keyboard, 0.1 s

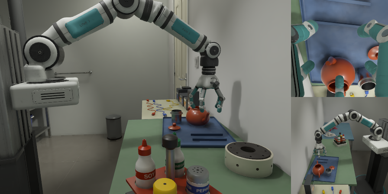R 276 208 887, -3 100 5, -60 -5 80, 103, tips 0 -65 147, 54 -17 146, 34 47 147, -33 46 147, -54 -18 146. Base. Camera 348, -1 17 99, 100 4 0

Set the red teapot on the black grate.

> r1 w24 k1 e1 z2
